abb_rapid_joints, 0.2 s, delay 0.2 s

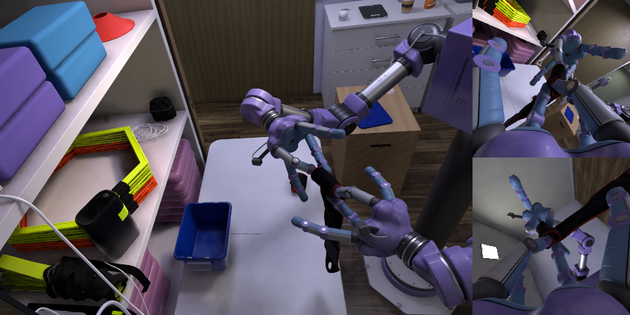R joints 53 10 75 133 -125 -110, 683 -82 545, -1 98 -22, -98 -5 -20, 0, tips 0 -10 182, 129 0 170, 0 9 183, -125 0 174. L joints 52 0 72 121 -116 162, 705 -9 531, 0 -99 -14, 0 -14 99, 0, tips 0 10 181, 116 0 177, 4 -9 183, -115 0 177. Camera 1078 303 1140, -30 -66 -69, -83 54 -15
T_ROB_R: MoveAbsJ [53.0,9.6,75.3,133.4,-125.2,-110.3], vmax, fine, tool0;
T_ROB_R: g_MoveTo 0.0;
T_ROB_R: Set_thumb [0.0,-10.5,181.9];
T_ROB_R: Set_index [129.2,0.1,169.5];
T_ROB_R: Set_middle [0.4,9.1,183.4];
T_ROB_R: Set_ring [-124.7,0.1,173.7];
T_ROB_L: MoveAbsJ [52.3,-0.3,71.5,121.4,-115.7,162.2], vmax, fine, tool0;
T_ROB_L: g_MoveTo 0.0;
T_ROB_L: Set_thumb [0.0,9.9,181.0];
T_ROB_L: Set_index [115.5,-0.2,177.0];
T_ROB_L: Set_middle [3.9,-9.1,183.4];
T_ROB_L: Set_ring [-115.5,-0.4,176.6];

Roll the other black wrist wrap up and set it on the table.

T_ROB_R: MoveAbsJ [53.4,9.6,74.5,133.4,-125.3,-110.7], vmax, fine, tool0;
T_ROB_R: Set_thumb [0.0,3.6,174.2];
T_ROB_R: Set_index [116.3,0.1,176.7];
T_ROB_R: Set_middle [0.4,-9.9,174.2];
T_ROB_R: Set_ring [-129.9,0.1,170.0];
T_ROB_L: Set_thumb [0.0,-2.9,174.0];
T_ROB_L: Set_index [115.7,-0.2,176.7];
T_ROB_L: Set_middle [-0.5,10.8,173.2];
T_ROB_L: Set_ring [-115.6,-0.4,176.6];
